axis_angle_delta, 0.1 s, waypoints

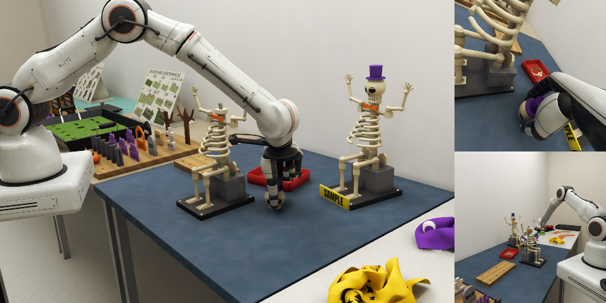R 695 -11 36, -1 -1 -100, 31 95 -1, 46, tips 21 32 176, 34 99 178, 9 100 177, -14 58 85, -30 58 76. Camera 414 -1126 542, 13 94 -30, 98 -16 -7

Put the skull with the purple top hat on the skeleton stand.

position: 0.0 0.0 0.9; rotation: 0.00 -0.21 -0.98 0.9; gripper: 3.2; thumb: 0.2 1.9 -0.4; index: -0.1 -1.1 -0.3; middle: 0.0 -0.9 -0.3; ring: -0.1 0.1 -0.4; little: 0.0 0.0 -0.2
